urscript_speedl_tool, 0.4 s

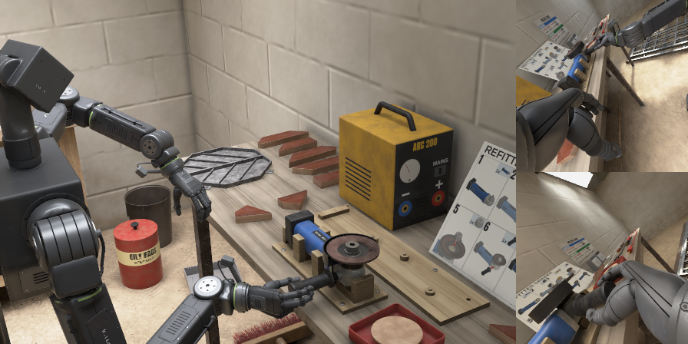R 53 807 1183, 89 -1 45, 45 -7 -89, 41, tips 13 13 104, 19 65 105, 7 67 105, -8 35 49, -18 34 45. L -218 792 1507, 0 100 0, -84 0 55, 62, tips 13 -2 104, 17 -76 105, 3 -77 105, -10 -77 102, -23 -76 91. Base. Camera 856, -2 41 91, 100 5 0

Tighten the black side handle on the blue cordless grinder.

speedl(in_tool([0.001, 0.000, -0.035, 0.00, 0.00, 0.02]), a=5) # right
rq_move(127) # right
set_thumb([-0.002, 0.004, -0.001]) # right
set_index([0.003, -0.003, 0.000]) # right
set_middle([-0.003, -0.007, 0.001]) # right
set_ring([0.000, -0.002, 0.002]) # right
set_little([-0.002, 0.000, -0.001]) # right
speedl(in_tool([0.000, 0.000, 0.000, 0.00, 0.00, 0.00]), a=5) # left
rq_move(59) # left
set_thumb([0.000, 0.000, 0.000]) # left
set_index([0.000, 0.000, 0.000]) # left
set_middle([0.000, 0.000, 0.000]) # left
set_ring([0.000, 0.000, 0.000]) # left
set_little([0.000, 0.000, 0.000]) # left
set_base([0.000, 0.000, 0.000])
